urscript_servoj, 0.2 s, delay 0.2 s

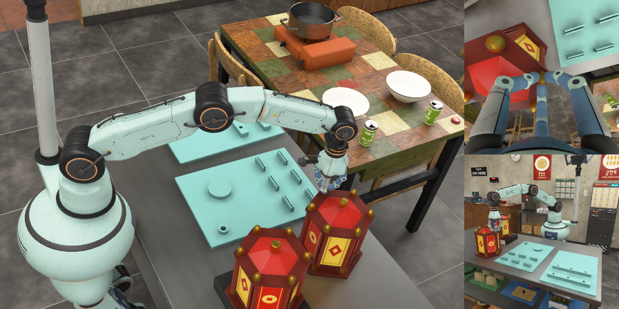R joints 24 53 46 3 75 -65, 617 -278 1033, 3 0 -100, 76 65 2, 10, tips 0 -13 145, 11 7 145, -12 7 145. Torso joints 313. Base. Camera -220 -1066 2186, 39 61 -69, 88 -47 8
servoj([0.4274, 0.9283, 0.8074, 0.0463, 1.3028, -1.1425])
rq_move(236)
set_thumb([0.000, -0.013, 0.145])
set_index([0.011, 0.007, 0.145])
set_middle([-0.012, 0.007, 0.145])
set_torso([0.313])
set_base([0.000, 0.000, 0.0000])

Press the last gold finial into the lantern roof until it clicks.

servoj([0.4269, 0.9444, 0.7900, 0.0470, 1.3105, -1.1417])
rq_move(229)
set_thumb([0.000, 0.010, 0.131])
set_index([-0.017, -0.009, 0.123])
set_middle([0.016, -0.008, 0.125])
set_torso([0.312])
set_base([0.000, 0.000, 0.0001])
